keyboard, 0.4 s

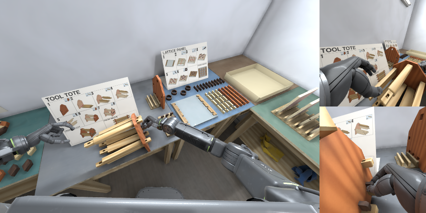R -100 618 349, -73 65 -20, -26 1 97, 0, tips 13 33 104, 14 47 105, 6 38 53, -9 36 48, -18 34 44. L -375 445 212, 74 66 12, 3 16 -99, 39, tips 13 -13 104, 20 -65 106, 5 -65 105, -8 -34 55, -18 -33 50. Base. Camera 671, 0 78 63, 100 0 0

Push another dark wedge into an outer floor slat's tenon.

R> thumb -1 -13 3 index -2 13 4
